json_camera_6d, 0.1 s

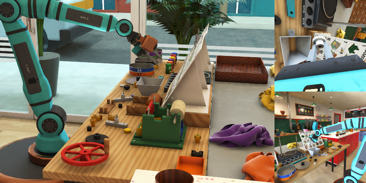R 97 -162 2034, 72 67 19, 67 -74 4, 23. Base. Camera 1414, 1 -96 -30
{"arm": {"position": [0.097, -0.162, 2.034], "rotation": [-0.166, -0.098, 0.981, 0.673, -0.739, 0.040], "gripper": 0.023}, "base": [0.000, 0.000, 0.000]}

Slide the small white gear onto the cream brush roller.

{"arm": {"position": [0.097, -0.162, 2.035], "rotation": [-0.166, -0.098, 0.981, 0.673, -0.739, 0.040], "gripper": 0.000}, "base": [-0.001, -0.016, 0.000]}
